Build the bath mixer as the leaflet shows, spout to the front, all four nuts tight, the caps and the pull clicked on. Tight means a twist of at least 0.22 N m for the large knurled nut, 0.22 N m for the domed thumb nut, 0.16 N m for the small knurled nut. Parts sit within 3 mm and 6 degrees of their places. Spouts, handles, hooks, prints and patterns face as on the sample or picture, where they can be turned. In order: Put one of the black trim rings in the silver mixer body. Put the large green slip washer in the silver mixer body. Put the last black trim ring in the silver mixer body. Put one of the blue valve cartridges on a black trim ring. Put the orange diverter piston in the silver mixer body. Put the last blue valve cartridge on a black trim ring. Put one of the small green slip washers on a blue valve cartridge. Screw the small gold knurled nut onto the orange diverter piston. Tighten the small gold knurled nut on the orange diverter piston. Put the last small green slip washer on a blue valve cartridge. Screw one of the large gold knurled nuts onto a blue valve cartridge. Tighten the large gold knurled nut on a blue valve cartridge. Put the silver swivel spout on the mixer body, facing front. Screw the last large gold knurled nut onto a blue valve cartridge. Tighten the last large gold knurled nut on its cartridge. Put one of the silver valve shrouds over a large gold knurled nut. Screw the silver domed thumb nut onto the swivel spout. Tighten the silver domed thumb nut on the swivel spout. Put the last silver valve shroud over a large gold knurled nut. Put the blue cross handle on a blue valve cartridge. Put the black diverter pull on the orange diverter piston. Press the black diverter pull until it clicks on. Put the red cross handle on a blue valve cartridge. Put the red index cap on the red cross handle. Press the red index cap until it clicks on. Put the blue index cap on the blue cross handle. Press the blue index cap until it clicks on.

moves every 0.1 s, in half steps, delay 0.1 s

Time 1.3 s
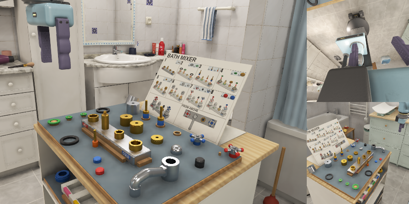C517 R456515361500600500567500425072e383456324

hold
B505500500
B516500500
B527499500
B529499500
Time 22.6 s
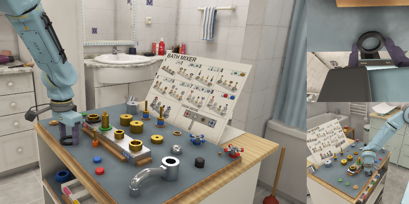C517 R435586426500600500579500439057e421472375

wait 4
R500488500
R502472499
R513448494500502500500
R527432492500504500500
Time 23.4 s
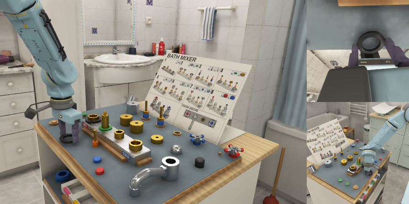C517 R436583426500600500579500439057e421471373

R549434483500508500500
R570450477500514500500
R587468470500516500500
R589486469500516500500
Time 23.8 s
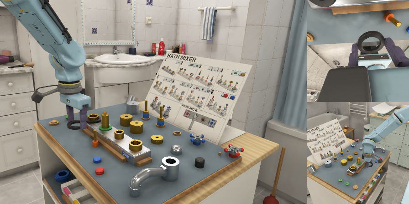C517 R446570422500600500575500433057e420467365

R593496468500516500500
R593502468500516500500
R595504468500518500500e547518490
R590502471500516500500
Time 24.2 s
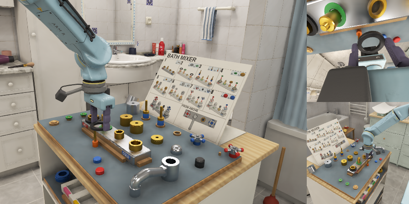C517 R466568415500600500566500425057e427469362

R583504471500514500500
R572504474499514498500
R557506481499512498500
R544506485500508500500
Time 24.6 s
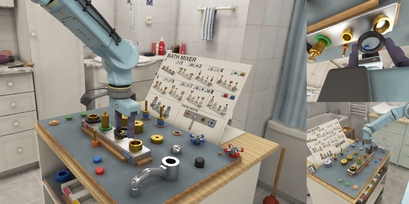C517 R484569409500600500557500418057e436473360

R529508491500504500500
R515508495
hold
R501500498500502500500
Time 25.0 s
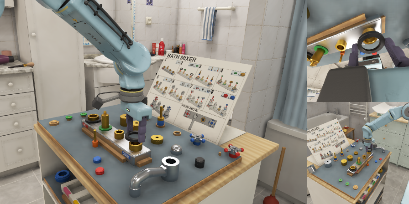C517 R491571407500600500554500416057e440475361

hold
R500500500
hold
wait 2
R500504500
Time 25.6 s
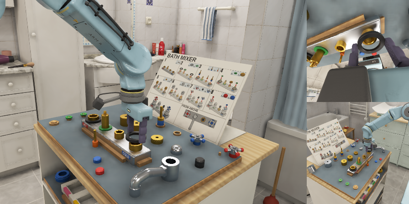C517 R491571406500600500553500415057e440475361

R500508500
R500514500
R500518500
R500524500
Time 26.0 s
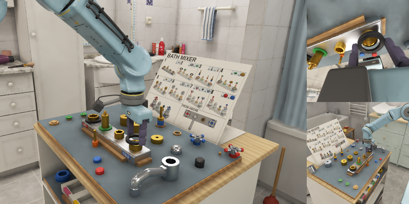C517 R491573406500600500553500415057e441476361

R498526501
R500524500
R500516500
R500508500
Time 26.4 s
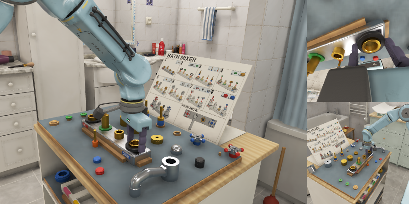C517 R491578406500600500553500415057e443477362

hold
hold
R500500500500500500511
R500500500500502500500
hold
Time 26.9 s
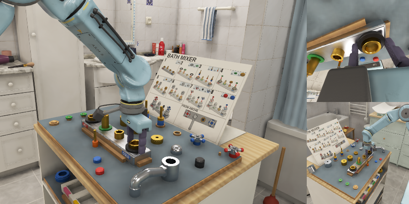C517 R491579406500600500553500415058e443478363

hold
hold
hold
R499490502
R500480508500500500460
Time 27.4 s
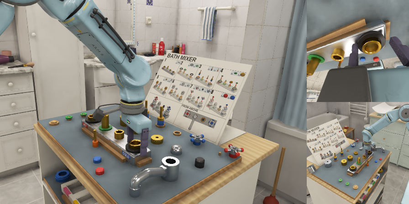C517 R491579406500600500552500415068e443478363

R508474527501498498460
R520474546501494498460
R529474571503492497464
R539472589505492494500
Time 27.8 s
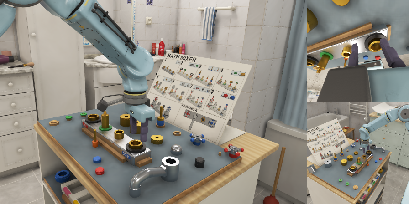C517 R495572416502600502555500417034e444480366

R541474596504490493500
R541476594504490493500
R541476594505492494500
R541476594505490494500
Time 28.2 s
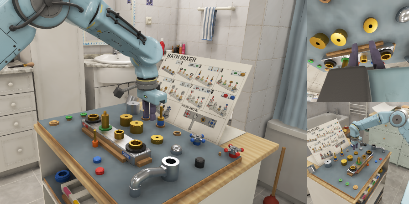C517 R503567435506600504560500420024e447487375

R539482589505490494500
R535484581505492494500
R528488565505494496500
R524492551505496496500
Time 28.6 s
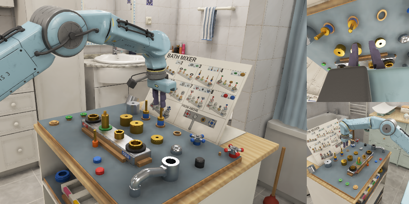C517 R511563453509599507565500424024e452501387

R516498533503498497500
R508502521
hold
R502502501
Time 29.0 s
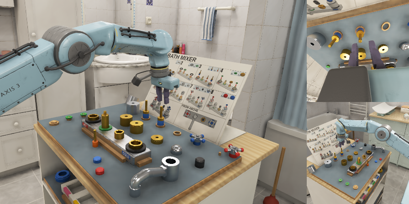C517 R514563459510599509566500425024e454512394

hold
hold
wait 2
R500504500500498500500
R499510502
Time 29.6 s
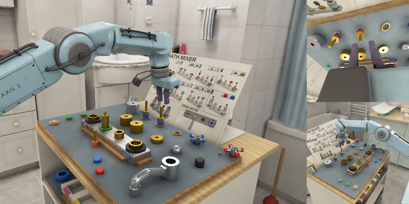C517 R514563459510599510567500426024e454512394

R499516502
R498522501
R499532498
R500540500
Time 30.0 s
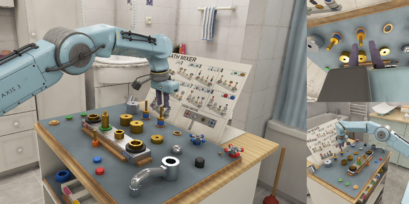C517 R514567460510599510567500426024e454512394

R502538499
R502530499
R501520498
R501512498500498500476
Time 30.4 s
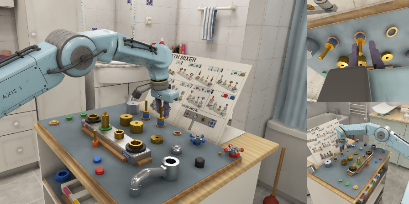C517 R514574459510599510567500426024e455514394

R502504499500500500500
R500502500
hold
hold
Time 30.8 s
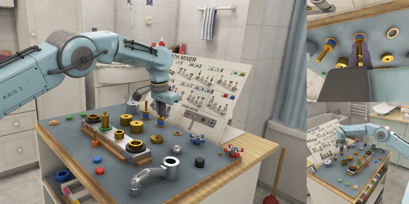C517 R514576459510599510567500426008e455514394

hold
R500486500
R499472498
R493456483500502500500
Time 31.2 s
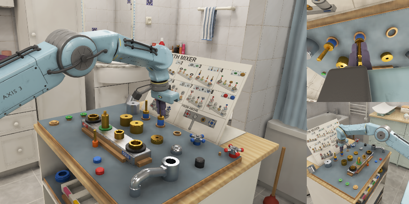C517 R514574459510599509567500426007e455514394

R487448464500504500500
R482450439500506500500
R477466423500506500500
R472478412500508500500e476412428
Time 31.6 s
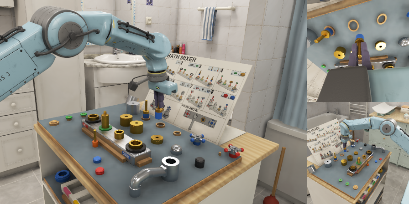C517 R511564450511599509565500424007e452502387

R468484407498508501500
R469488409498508501500
R468490407500508500500
R471490409500508500500
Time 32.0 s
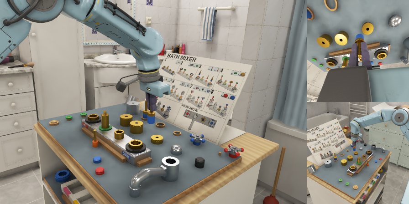C517 R503560427512599509559500419007e444480368

R471492410498508501500
R472494419498506501500
R476496426500506500500
R481498443
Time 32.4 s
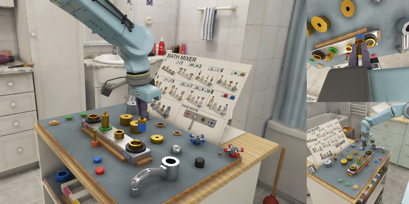C517 R498559411512599508555500417007e438473360

R486500454498504501500
R489504470
R495506483
R498504492
